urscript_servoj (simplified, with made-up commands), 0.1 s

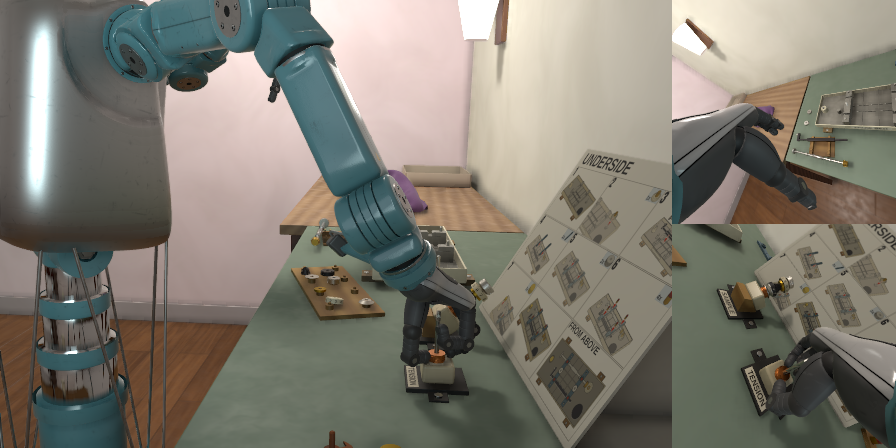R joints 42 101 -117 68 53 34 57, 158 -730 24, 0 0 -100, 95 -31 0, 13, tips 17 27 105, 18 67 106, 6 44 70. L joints 92 -8 -63 90 44 -115 77, 464 -91 347, 0 0 -100, -100 0 0, 96, tips 15 12 123, 21 -106 124, 4 -106 125. Torso joints 324. Base. Camera -416 -1132 332, 69 70 -19, 72 -70 2
right: servoj([0.7416, 1.7577, -2.0437, 1.1831, 0.9282, 0.5979, 0.9881])
right: rq_move(220)
right: set_thumb([0.017, 0.027, 0.105])
right: set_index([0.018, 0.067, 0.106])
right: set_middle([0.006, 0.044, 0.070])
left: servoj([1.6109, -0.1410, -1.0945, 1.5669, 0.7652, -2.0107, 1.3376])
left: rq_move(0)
left: set_thumb([0.015, 0.012, 0.123])
left: set_index([0.021, -0.106, 0.124])
left: set_middle([0.004, -0.106, 0.125])
set_torso([0.324])
set_base([0.000, 0.000, 0.0000])

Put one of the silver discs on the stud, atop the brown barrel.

right: servoj([0.7132, 1.8198, -1.9719, 1.2360, 0.8549, 0.5748, 1.0344])
right: rq_move(211)
right: set_thumb([0.016, 0.024, 0.106])
right: set_index([0.017, 0.070, 0.107])
right: set_middle([0.006, 0.044, 0.073])
left: servoj([1.6107, -0.1403, -1.0943, 1.5683, 0.7653, -2.0111, 1.3379])
set_base([0.000, 0.000, -0.0002])
